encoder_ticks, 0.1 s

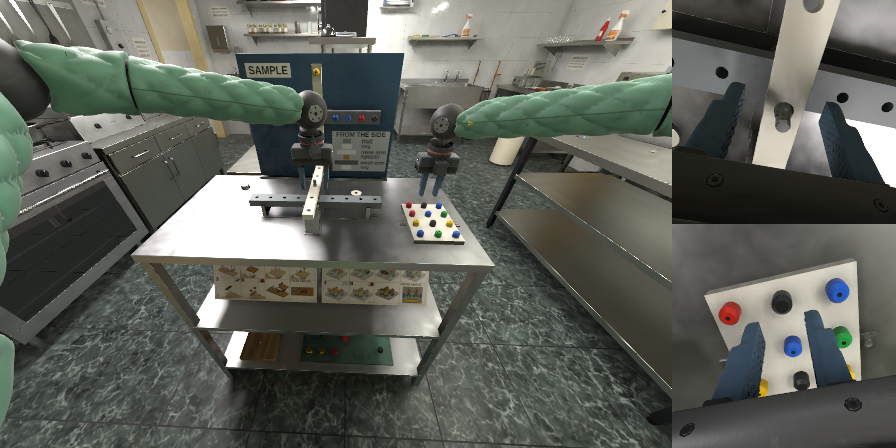R joints 122 47 -124 102 -71 77 -132, 787 -292 75, 0 0 -100, -3 -100 0, 32. L joints 117 31 -113 101 111 -78 61, 771 70 107, 0 0 -100, 4 100 0, 58. Torso joints 537. Camera 151 -1 430, 80 1 -61, 1 -100 0
3433,2586,636,3209,1235,2921,543,32,3376,2405,767,3198,3306,1160,2742,58,537

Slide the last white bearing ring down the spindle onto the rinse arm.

3433,2586,636,3209,1235,2921,543,32,3382,2405,775,3193,3313,1148,2739,58,537
